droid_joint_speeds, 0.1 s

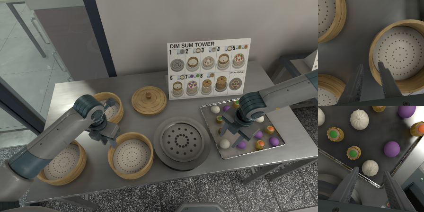R joints 117 18 -119 124 -78 60 -32, 453 -44 67, 0 0 -100, -79 -62 0, 57. L joints 94 84 -87 124 94 -96 20, 425 471 96, 0 0 -100, -34 -94 0, 34. Torso joints 579. Base. Camera 122 256 802, 57 1 -82, 0 -100 -1

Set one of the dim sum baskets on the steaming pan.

[-0.03, -0.01, -0.02, 0.00, -0.04, -0.02, 0.02, 0.55, -0.13, 0.02, -0.22, 0.02, -0.21, 0.28, -0.01, 0.73, 0.017, 0.000, 0.000, 0.00]
